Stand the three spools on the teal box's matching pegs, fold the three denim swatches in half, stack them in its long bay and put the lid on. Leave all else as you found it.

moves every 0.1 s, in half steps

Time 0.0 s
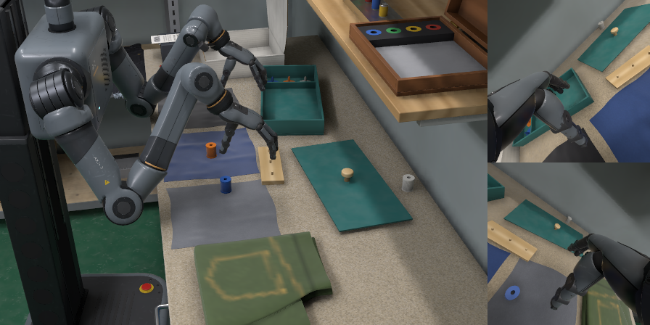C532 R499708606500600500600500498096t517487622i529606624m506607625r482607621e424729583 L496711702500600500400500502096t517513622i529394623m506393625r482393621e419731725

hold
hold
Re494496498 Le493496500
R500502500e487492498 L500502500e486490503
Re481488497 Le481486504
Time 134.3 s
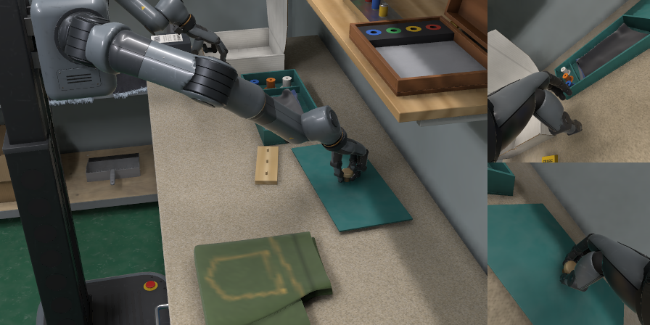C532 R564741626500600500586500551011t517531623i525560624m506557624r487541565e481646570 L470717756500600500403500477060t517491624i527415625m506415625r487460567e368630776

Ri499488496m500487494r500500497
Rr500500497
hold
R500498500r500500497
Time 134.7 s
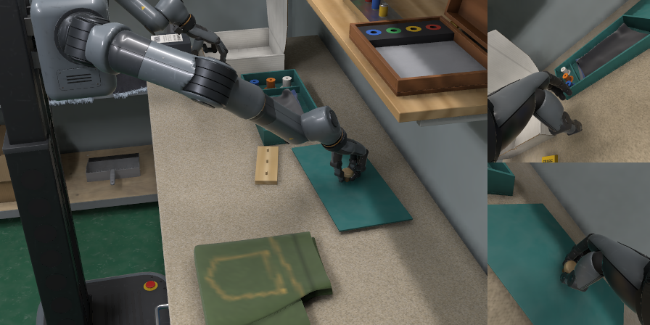C532 R564741626501600500586499551010t517531623i525559624m506557624r487541561e481646570 L470717756500600500403500477060t517491624i527415625m506415625r487460567e368630776

hold
R502498501
Rr500501498
hold
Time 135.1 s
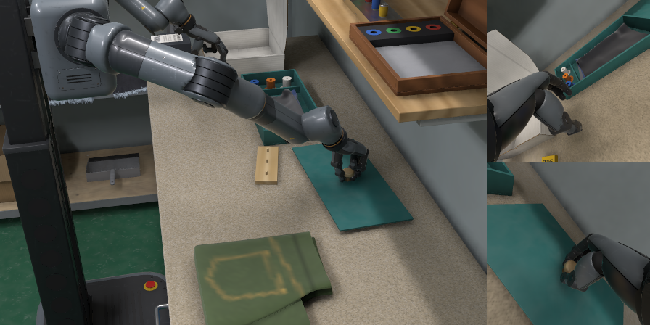C532 R565741626501600500586499551010t517531623i525559624m506557624r487541558e481646570 L470717756500600500403500477060t517491624i527415625m506415625r487460567e368630776

hold
R497496501r500501498
R497494501
R500494500
R500490500
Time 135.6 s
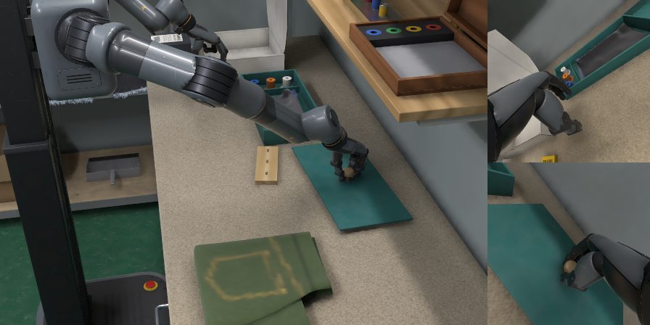C532 R565741627500600500586500551010t517531623i525560624m506557624r486542556e481646570 L470717756500600500403500477060t517491624i527415625m506415625r487460567e368630776

R500472500
R500452500e501458491
R499428502
R495418508
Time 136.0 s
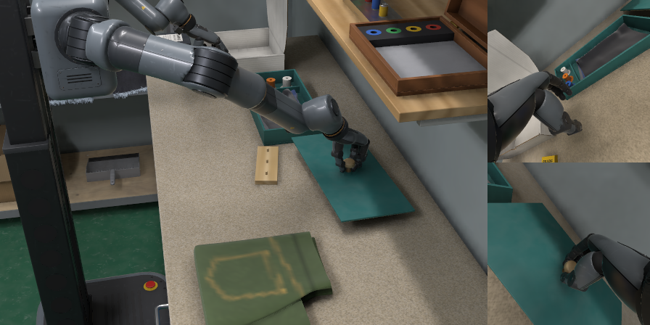C532 R565731627501600500586500551010t517532623i525560624m506557624r486543556e481638568 L470717756500600500403500477060t517491624i527415625m506415625r487460567e368630776

R486428529
R474448555498502499500
R464470577
R458488590
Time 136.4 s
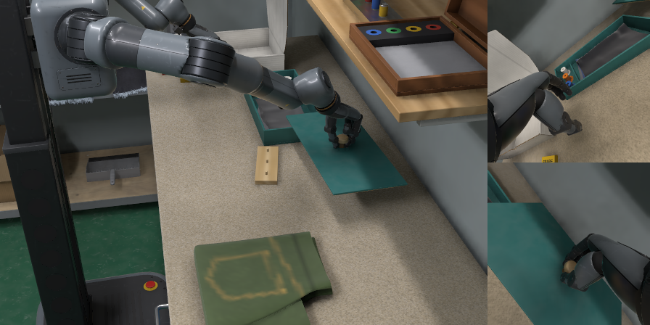C532 R561720635501600499586499551010t517532623i525560624m506557624r486543556e481634567 L470717756500600500403500477060t517491624i527415625m506415625r487460567e368630776

R455498595499500497500e517516533
R456498596499502497500e515516536
R456496596499502497500e518518545
R455496597e516516549
